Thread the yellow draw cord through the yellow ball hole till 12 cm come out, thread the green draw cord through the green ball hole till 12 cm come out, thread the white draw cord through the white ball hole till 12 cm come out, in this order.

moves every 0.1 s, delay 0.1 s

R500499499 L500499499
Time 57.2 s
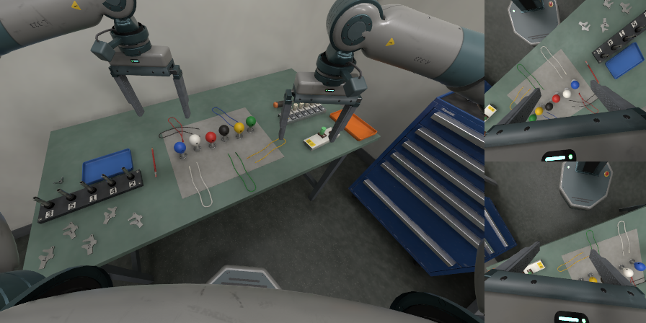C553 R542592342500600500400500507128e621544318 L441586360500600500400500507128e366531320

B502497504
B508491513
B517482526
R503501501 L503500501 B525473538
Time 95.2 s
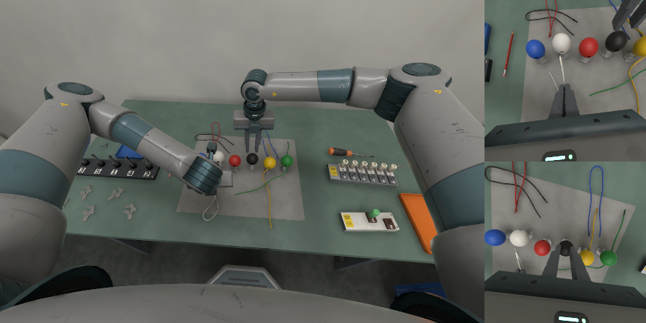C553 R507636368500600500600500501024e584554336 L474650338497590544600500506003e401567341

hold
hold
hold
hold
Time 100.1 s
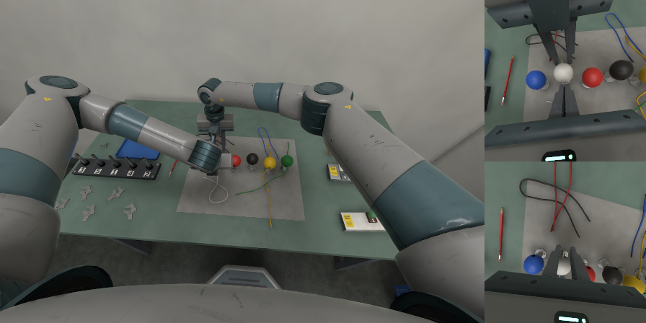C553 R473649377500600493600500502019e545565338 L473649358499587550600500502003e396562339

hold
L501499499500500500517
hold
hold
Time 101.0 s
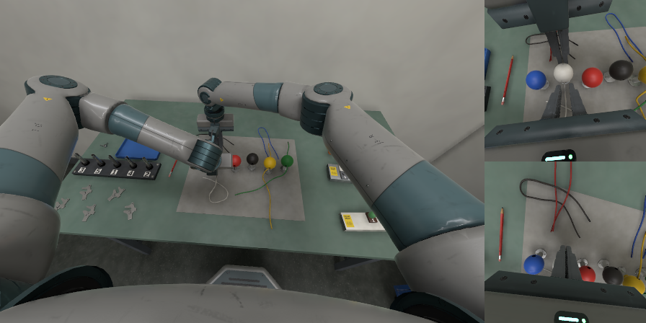C553 R473650378500600493600500502003e545565338 L473649358499587550600500502020e396562339

R500503541510500500500 L493469476489500500500e485471496
R499507551516500500500 L486465473484500500500
R498511555520500500500 L480466473480500500500
R498513551521500501500 L476469474479500499500e465466481
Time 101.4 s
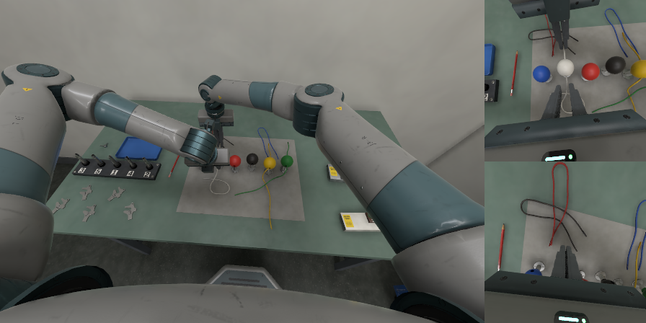C553 R473652392500600505600500502003e538566337 L470639350499593537600500502020e389551337

R498513546520500501500 L477472475479500499500
R500512534515500501500 L482478478483500499500
R499510523510499500500 L488484483488500500500
R501507512 L493491489493500500500
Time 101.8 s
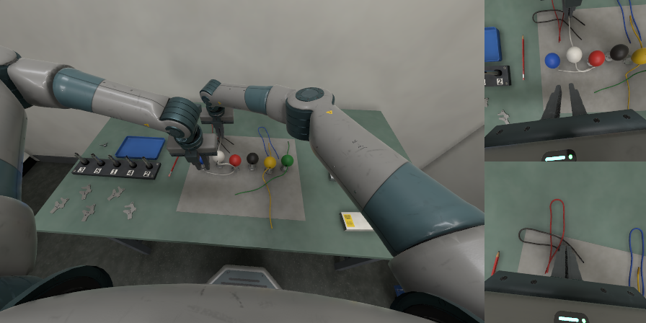C553 R473655406500597523600500502003e536568336 L463630344500598518600499502020e381543332

L497496494
hold
hold
L501499499
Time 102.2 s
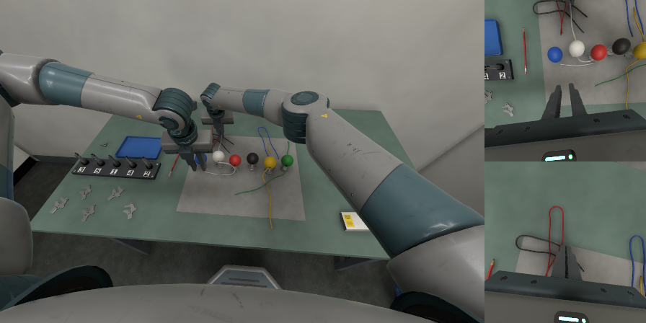C553 R473657409500596528600499502003e534569336 L461628341500599512600499502020e379541331

hold
R500497499500500501521
R500495499
R501490498
R501481497
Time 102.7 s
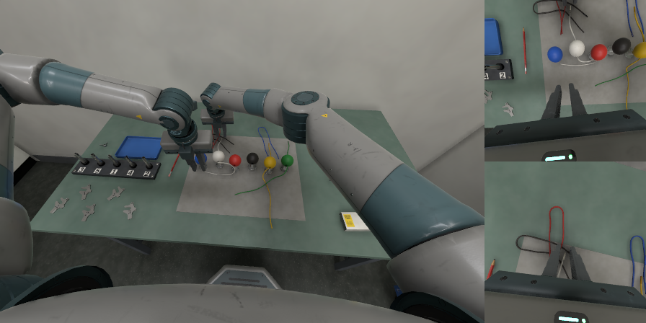C553 R472656409500596527600500502024e535569336 L461628341500599512600500502020e379541331

R502468496
R502453493
R506442489e518462508
R513438482e529457508
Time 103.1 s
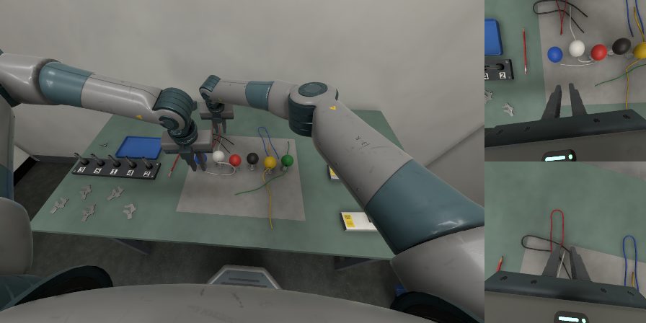C553 R472648408499596528600500502024e538563337 L461628341500599512600500502020e379541330

R521441477
R528448471
R529459472
R524471477
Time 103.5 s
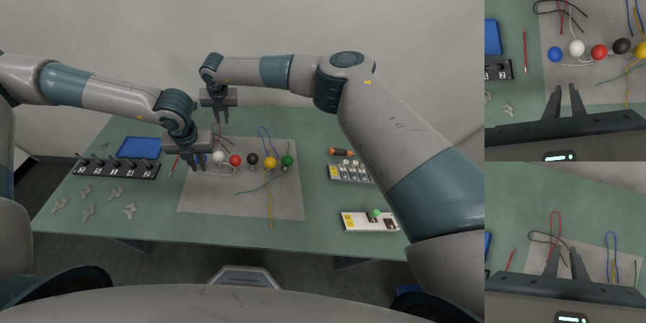C553 R478628402499596528600500502024e551549340 L461629341500599512600499502020e379541331

R516482484
hold
hold
hold
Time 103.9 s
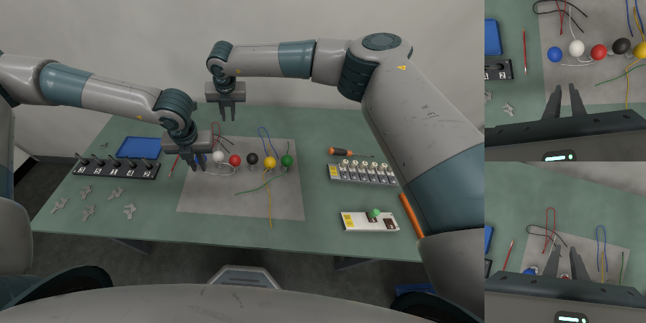C553 R484621396499596528600500502024e560543340 L461629341500599512600500502020e378541331

hold
hold
hold
hold
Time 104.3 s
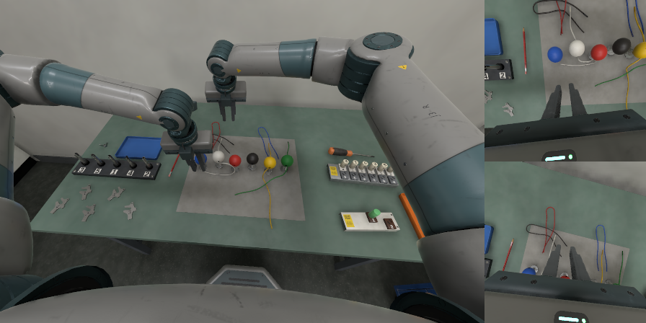C553 R484620396499596527600500502024e560543340 L461629341500599512600500502020e379541331

hold
hold
hold
hold
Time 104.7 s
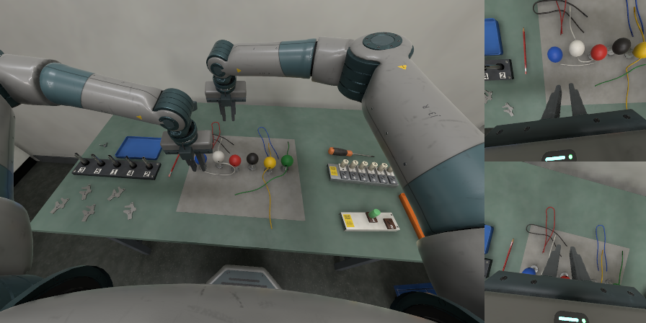C553 R484620396499596527600500502024e560543340 L461629341500599512600500502020e379541331

hold
hold
hold
hold
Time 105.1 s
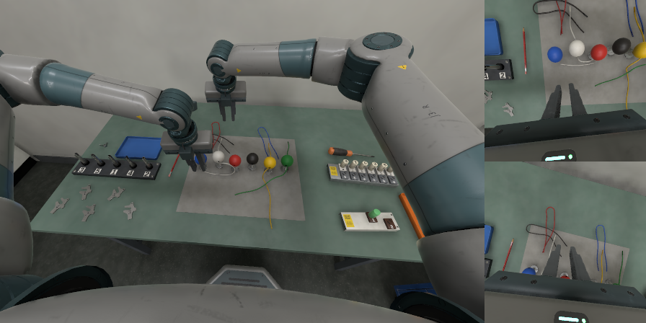C553 R484620396499596527600500502024e560543340 L461629341500599512600500502020e379541331

done
